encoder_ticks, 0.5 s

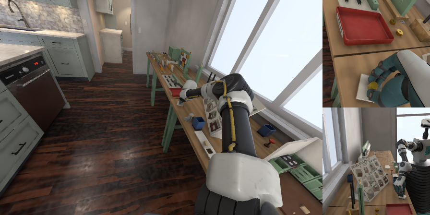R joints -39 117 70 83 -30 93, 504 -733 32, 17 5 -98, 28 -96 0, 10, tips 15 33 125, 24 58 126, 6 58 126, -10 40 66, -21 39 60. Torso joints 199. Base. Head -45 30. Camera 146 -70 503, 51 -61 -61, -70 -71 13
1610,3377,2843,2996,1706,3105,10,15,33,125,24,58,126,6,58,126,-10,40,66,-21,39,60,199,0,0,2048,1535,2389

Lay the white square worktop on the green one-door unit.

1610,3377,2844,2996,1706,3105,0,16,42,122,23,54,124,6,54,123,-10,40,63,-20,39,57,199,0,0,2048,1536,2389
